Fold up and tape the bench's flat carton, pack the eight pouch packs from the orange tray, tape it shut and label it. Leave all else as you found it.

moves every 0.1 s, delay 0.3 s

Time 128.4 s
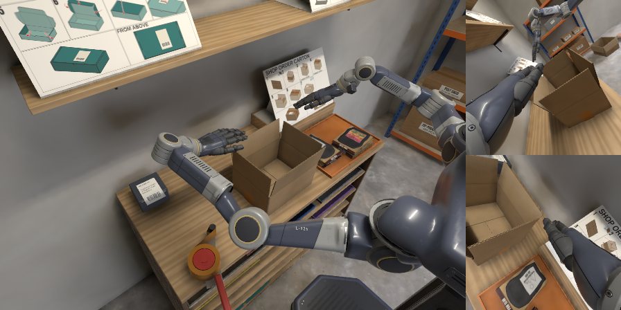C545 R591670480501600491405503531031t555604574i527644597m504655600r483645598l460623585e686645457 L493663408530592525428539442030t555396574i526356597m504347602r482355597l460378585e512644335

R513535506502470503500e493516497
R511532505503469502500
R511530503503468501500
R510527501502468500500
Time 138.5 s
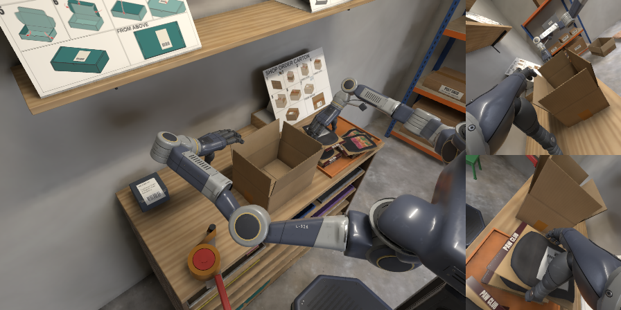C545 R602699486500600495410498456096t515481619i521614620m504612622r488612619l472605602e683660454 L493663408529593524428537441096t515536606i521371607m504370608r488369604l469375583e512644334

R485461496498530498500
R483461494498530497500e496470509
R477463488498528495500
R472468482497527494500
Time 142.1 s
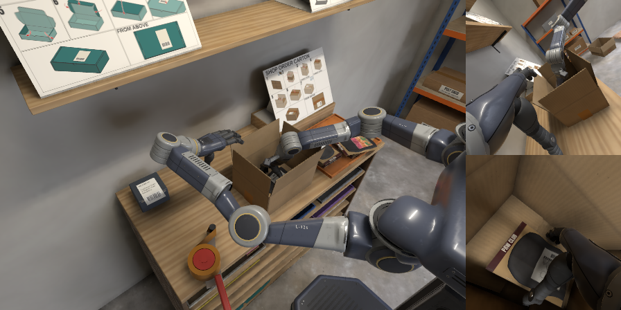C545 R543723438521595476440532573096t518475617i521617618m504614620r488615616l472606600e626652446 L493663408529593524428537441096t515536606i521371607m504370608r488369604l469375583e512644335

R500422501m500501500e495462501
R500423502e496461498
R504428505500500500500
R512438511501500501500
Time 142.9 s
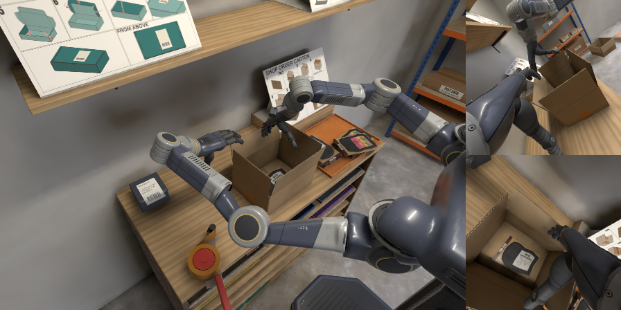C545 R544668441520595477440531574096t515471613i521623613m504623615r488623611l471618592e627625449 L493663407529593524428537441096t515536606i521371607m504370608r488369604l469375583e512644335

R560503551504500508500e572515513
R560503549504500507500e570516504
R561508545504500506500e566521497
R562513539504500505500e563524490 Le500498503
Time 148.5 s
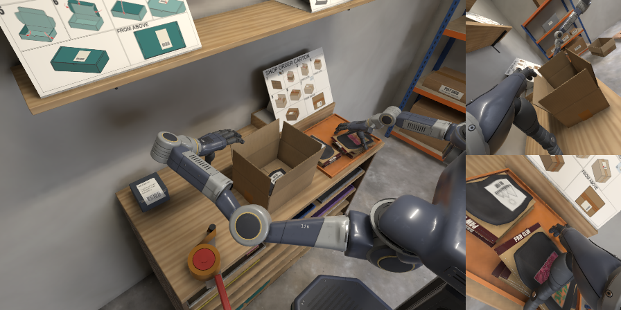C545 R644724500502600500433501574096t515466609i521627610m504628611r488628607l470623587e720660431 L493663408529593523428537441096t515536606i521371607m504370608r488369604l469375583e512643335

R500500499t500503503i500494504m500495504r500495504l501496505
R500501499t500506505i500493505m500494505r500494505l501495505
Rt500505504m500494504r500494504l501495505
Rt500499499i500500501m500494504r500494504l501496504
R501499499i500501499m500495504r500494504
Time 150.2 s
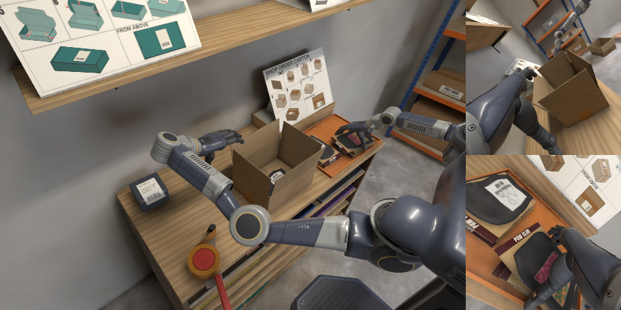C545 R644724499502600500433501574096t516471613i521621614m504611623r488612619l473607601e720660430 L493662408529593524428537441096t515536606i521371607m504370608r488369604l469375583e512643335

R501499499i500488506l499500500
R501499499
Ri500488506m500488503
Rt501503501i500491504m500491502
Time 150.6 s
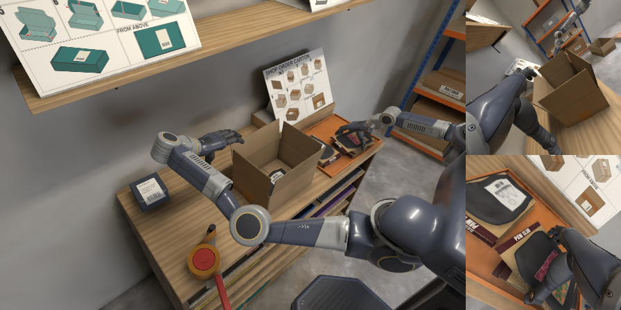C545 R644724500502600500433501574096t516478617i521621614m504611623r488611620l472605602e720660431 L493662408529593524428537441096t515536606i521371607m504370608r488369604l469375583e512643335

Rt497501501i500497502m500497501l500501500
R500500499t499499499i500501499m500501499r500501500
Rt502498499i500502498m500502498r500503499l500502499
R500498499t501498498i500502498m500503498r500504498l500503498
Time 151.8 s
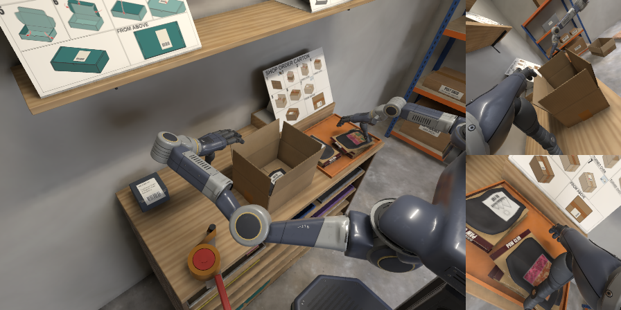C545 R644707501501600500433501574096t516471613i521625612m504623614r488623611l472617593e722652432 L493662408529593524428537441096t515536606i521371607m504370608r488369604l469375583e512643335

hold
hold
hold
hold
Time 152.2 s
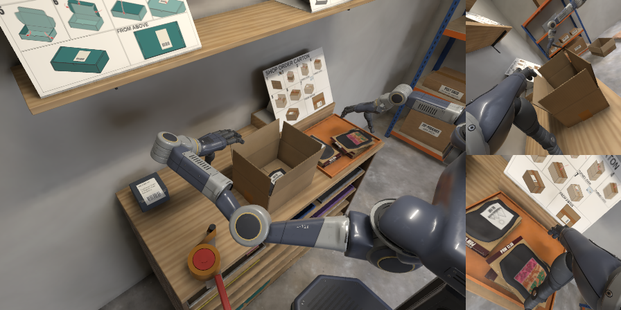C545 R644699501501600499433501574096t515471613i521623613m504623614r488624611l472617592e723647433 L493662408529593524428537441096t515536606i521371607m504370608r488369604l469375583e512643335

R501499499
R502499499
hold
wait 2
R502512499501506500500
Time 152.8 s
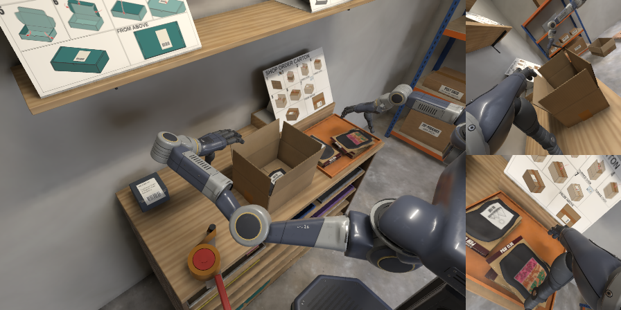C545 R644699501501600499433502574096t515471613i521623613m504623614r488624611l472617592e723647433 L493662408529593524428537441096t515536606i521371607m504370608r488369604l469375583e512643335

R504525498501512500500
R505530497500515500500
R506530497500515500500
R505529497501513500500
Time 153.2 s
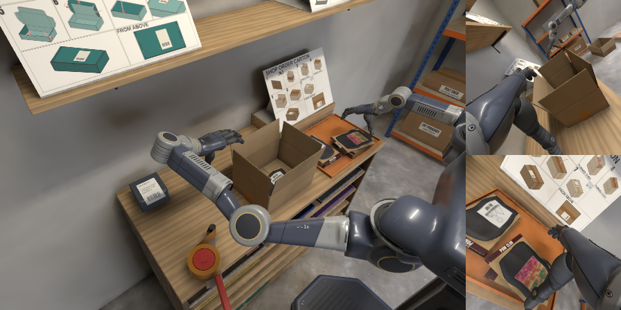C545 R645705501501600500440501580096t515471613i521623613m504623614r488624611l472617592e723650432 L493662408529593524428537441096t515536606i521371607m504370608r488369604l469375583e512643335

R504526498501511499500e495516498
R502521498e495511500
R501516498500502500500e497508499
R501509499
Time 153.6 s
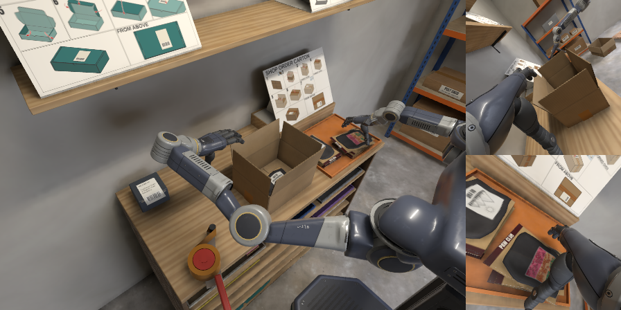C545 R647716500501600500456501590096t515471613i521623613m504623614r488624611l472617592e722657430 L493662408529593524428537441096t515536606i521371607m504370608r488369604l469375583e512643335

hold
hold
hold
hold
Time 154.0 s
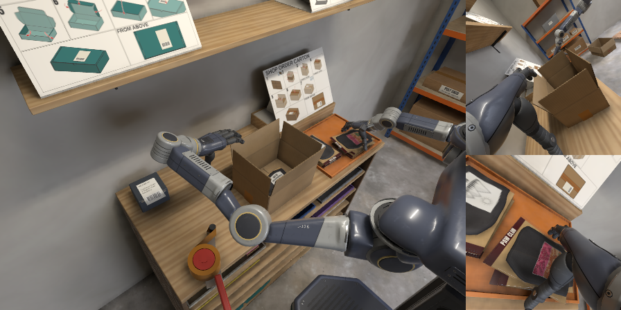C545 R648722500502600499459501591096t515471613i521623613m504623614r488624611l472617592e721661429 L493662408529593524428537441096t515536606i521371607m504370608r488369604l469375583e512643335

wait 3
Rt500503502i500495504m500496504r500495504l500494505
hold
Ri500495504m500495504r500495504l500495504
R500500499t500502502i500494504m500494504r500494504l500493505
Rt500502502i500494504m500493504r500494504l499492505
Rt500504502i500494504m500493504r500494503
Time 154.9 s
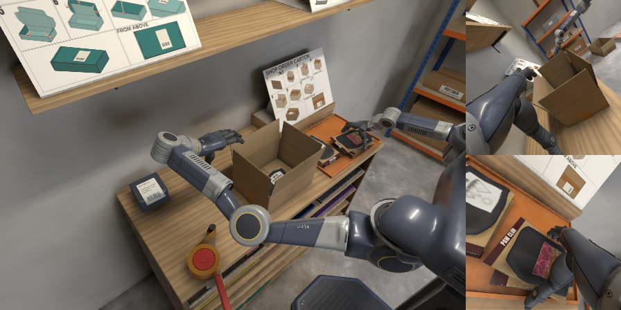C545 R647722500502600500459501591096t515474615i521619616m504620618r488619614l473610599e721661429 L493662408529593524428537441096t515536606i521371607m504370608r488369604l469375583e512643335

R501501499t500505503i500494504m500493504r500494503l500498501
Rt500503502i500498501m500493503r500495503
Rt500500499m500492503r500496502
Rt500500499m500492503r500501500l500504498
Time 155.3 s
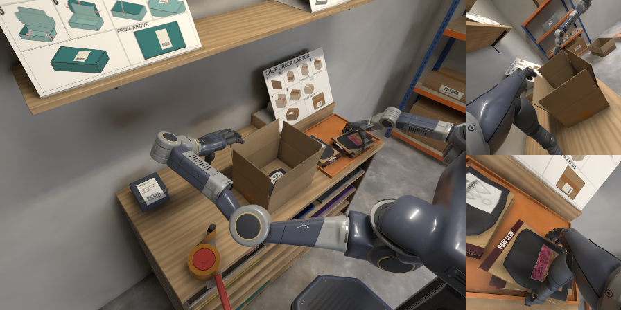C545 R647722500502600500459500591096t515477617i521613621m504615621r488613618l472601604e721661429 L493662408529593524428537441096t515536606i521371607m504370608r488369604l469375583e512643335

R501501498r500501499
R501496498i500497501m500498500r500499500
R500472499t500506503i500493503m500497500
R499450500t500508503i500493503l500499501e504473509
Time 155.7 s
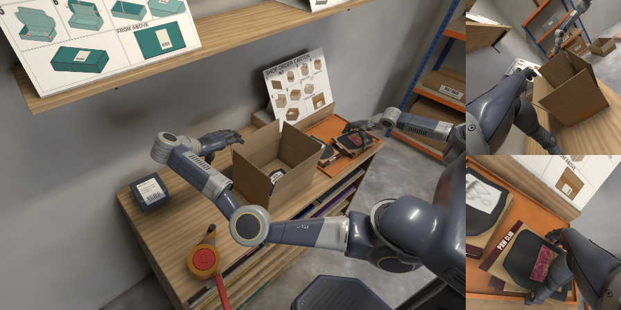C545 R647722500501600501459500591096t515477617i521612621m504612623r488610620l472604602e721661429 L493663408529593524428537441096t515536606i521371607m504370608r488369604l469375583e512643335

R499461499t500508503e502478508
R500486498t499508503i500491503m500497501r500498501e500491504
Ri500490503m500495501
Rt498508502i500489503r500496501
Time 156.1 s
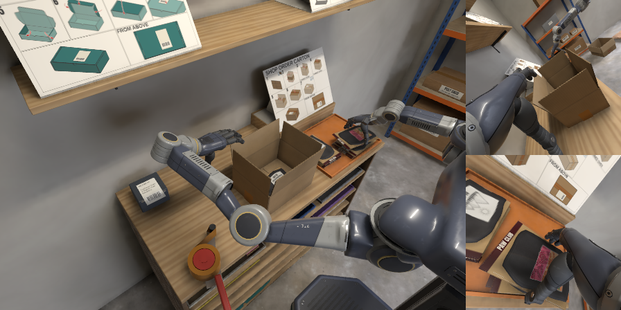C545 R647708501502600500459500591096t516479618i521612622m504610623r488610620l472605602e723653431 L494662408529593523428537441096t515536606i521371607m504370608r488369604l469375583e512643335

Rt498509503i499489504
Rt498510503i499488504m501494501
R490485494499498501500t498511503
R472461484497495502500t498513503i500487504
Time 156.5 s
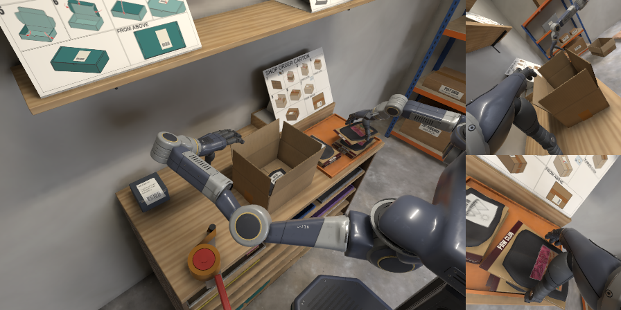C545 R647707500502600500459501591096t516480619i521611621m504610623r488610620l472604602e723653431 L493662408529593524428537441096t515536606i521371607m504370608r488369604l469375583e512643335

R457447477496493503500e485474524
R449446476496493503500e476472530
R443451479496494502500e465472535
R437458482497495501500t497511503i500486505m500492502e456473537
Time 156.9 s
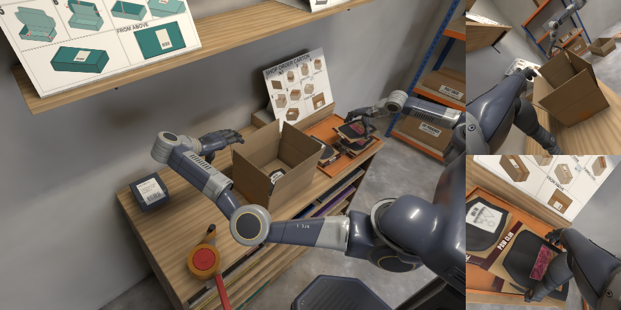C545 R642700497500600497456502590096t516480619i521611621m504610623r487610620l472604602e721649434 L494662408529593523428537441096t515536606i521371607m504370608r488369604l469375583e512643335

R434463485497495500500e446474537
R432466485497495499500e439476531 Le500499503
R432470479497495499500e434478525
R434477471497496498500e434479517
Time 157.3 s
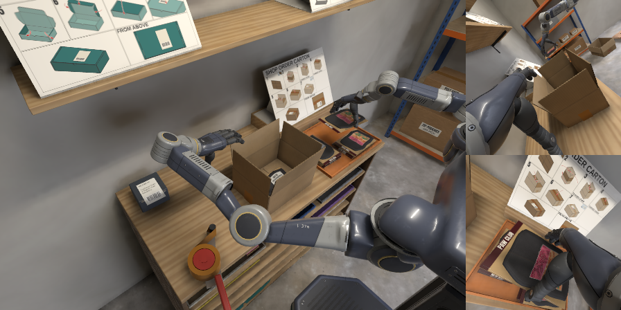C545 R613677487498600491447506584096t516480620i521612622m504611624r488610620l472604602e701634452 L493663408529593523428537441096t515536606i521371607m504370608r488369604l469375583e512643335

R437484462497497496500t497511502m500494501e432481510
R440490453497497495500e430485503
R441494448496497494500e429488496
R442497446496497494500e426490488
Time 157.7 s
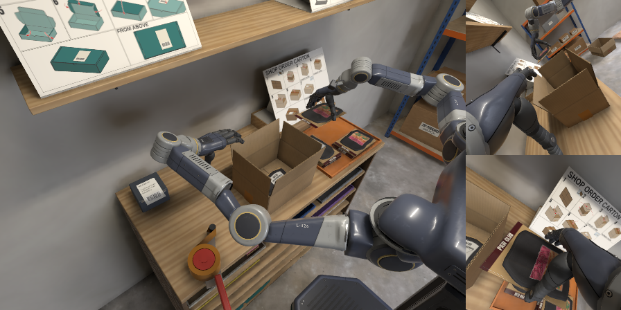C545 R587666479501599487442511581096t516480619i521611622m504610624r488610620l472604602e680627459 L493663408529593524428537441096t515536606i521371607m504370608r488369604l469375583e512643335

R444499448496497494500t497509502m501493501r501495502e429493481
R449502452497497494500e433498475
R460515461497497495500e448506477
R475534474i499486504r500494502e468517486
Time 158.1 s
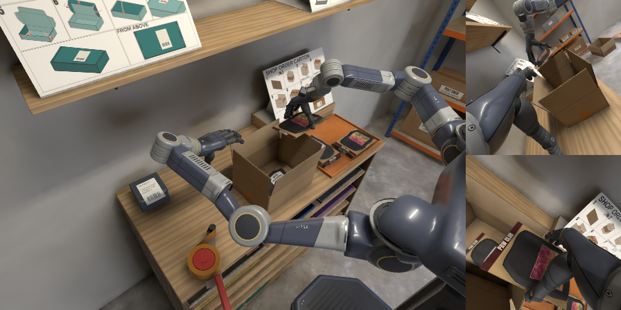C545 R561663457511598481440522577096t516481619i521612622m504611624r488610620l472604602e649620457 L493662408529593524428537441096t515536606i521371607m504370608r488369604l469375583e512643334

R489550487499499499500e485525495
R499560495e497530501
R503564498500500501500e500533503
R504565499e501533501
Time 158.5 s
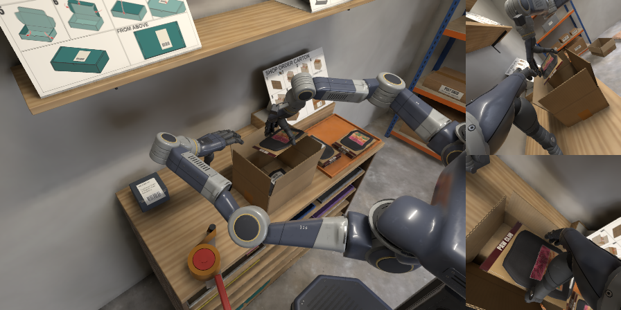C545 R543670440520595478440530574096t515480619i522611622m504610624r488610620l472604602e627623448 L493663407529593524428538441096t515536606i521371607m504370608r488369604l469375583e512643334

R503564498e500534498
R503564498e497533495
R503554498
R503536499
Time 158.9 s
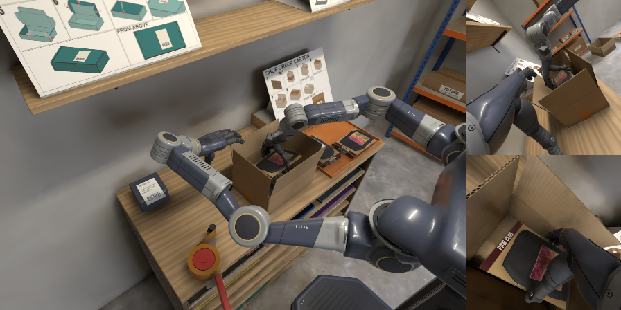C545 R543702439520595477439530573096t515480619i521611622m504610624r488610620l472604602e626640448 L493662408529593524428537441096t515536606i521371607m504370608r488369604l469375583e512643334

R503519500
R502507500
hold
hold
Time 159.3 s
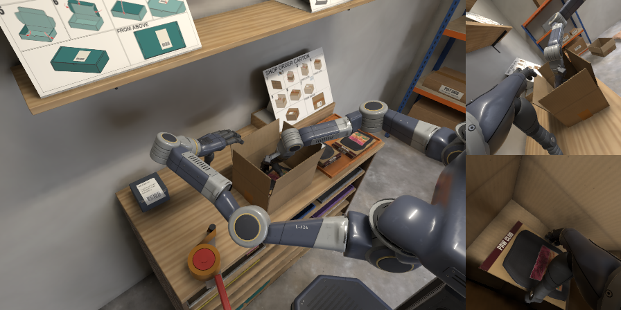C545 R543722438520595477439530573096t515480619i521611622m504610624r488610620l472604602e626649447 L493663408529593524428537441096t515536606i521371607m504370608r488369604l469375583e512643334

hold
hold
Rt498507502i500490504m500495501
R502500500t500502500i500497501m500498500r500498501
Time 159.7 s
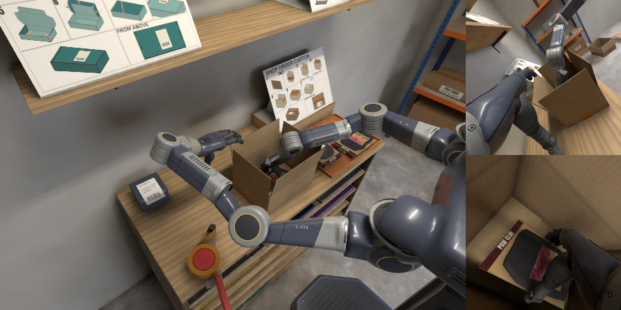C545 R543723438519595478439530574096t515480619i521611622m504610624r488609621l472604602e626649447 L493663408529593524428537441096t515536606i521371607m504370608r488369604l469375583e512643334

Rt500499500i500500499m500501500r500501500l500501499
R502499499t500498499i500502499m500502499r500502499l500502498
R502493499t498498498i500503498m500503498r500503498l500504497
R501484500t504496497i500504498m500504497r500504497l500505497
R500467501t501492495i500510493m500511492r500508494l499512491e499483503
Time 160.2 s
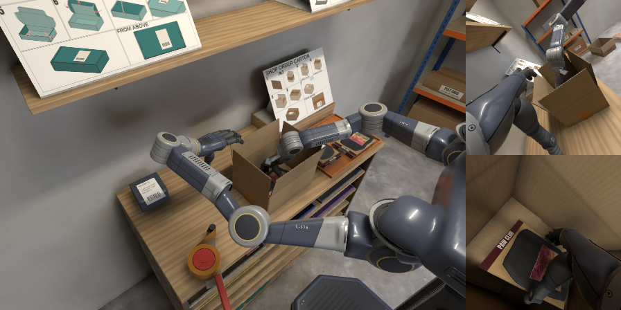C545 R543723438520596478439530574096t516477618i521613620m504612623r488611620l472605602e626649447 L493663408529593524428537441096t515536606i521371607m504370608r488369604l469375583e512643334

R500449501t498495496i500508494r500507494e498474504
R500434501t497498498r500508494e500467504
R500424501l500503497e498464502
R499419502e497461498
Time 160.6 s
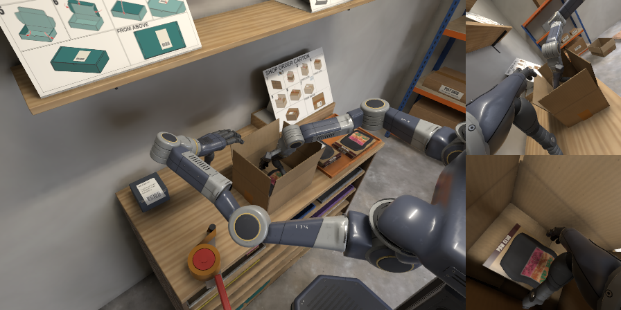C545 R543709438519596478439530574096t516470613i521622615m504621616r488618614l472616593e626642448 L493663408529593524428537441096t515536606i521371607m504370608r488369604l469375583e512643334

R501422503e498463496
R511435511500497501500e510470502
R524452522501494503500
R542474537502490506500
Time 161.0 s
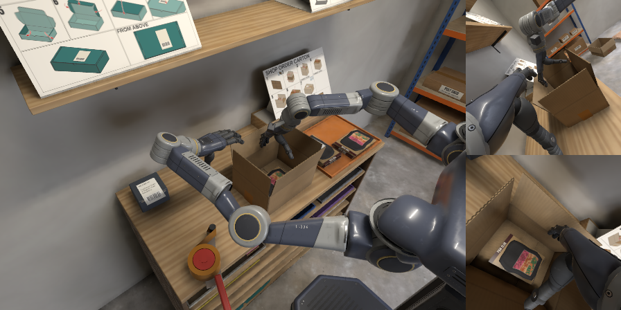C545 R542680439519596478439529574096t515471613i521623613m504623615r488623611l471619590e626629449 L493663408529593524428537441096t515536606i521371607m504370608r488369604l469375583e512643334

R556492548502487508500e570508527
R562502553502486509500e581518522
R562503553503485510500e577524512
R558505549503484509500e568529503
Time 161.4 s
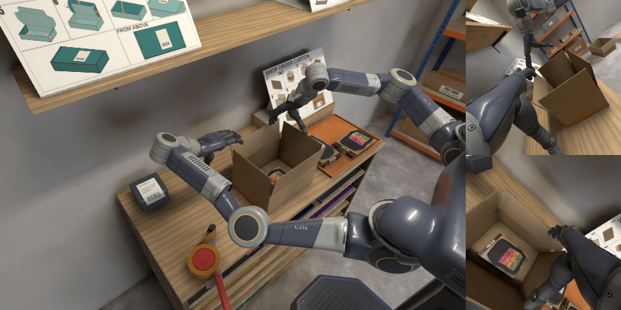C545 R558663454514597483427522565096t515471613i521623613m504623615r488623611l471619590e648622457 L493663408529593524428538441096t515536606i521371607m504370608r488369604l469375583e512643335

R553508544503483508500e557530496
R544517535503480507500e544534492
R536526526502476506500e529537491
R528533517502472505500e514536492
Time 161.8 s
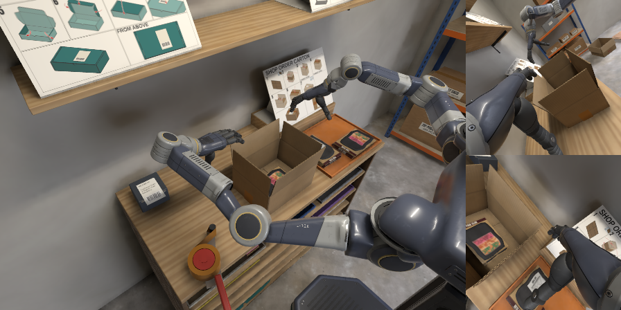C545 R580664474505599488413510549096t515471613i521623613m504623615r488623611l471619590e673630460 L493662408529593524428537441096t515536606i521371607m504370608r488369604l469375583e512643334

R522538511503469504500e505533493
R517538506503469503500e496525496
R514536503502469502500
R513534502502468501500
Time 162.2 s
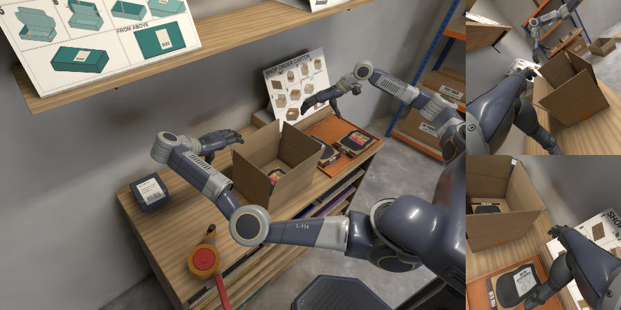C545 R594677485499600492401500513096t515471613i521623613m504623615r488623611l471619590e688646456 L493662408529593524428537441096t515536606i521371607m504370608r488369604l469375583e512643335

R512533501502467500500
R511532500503467500500
R510529500503470500500
R506517500501482499500e483496503
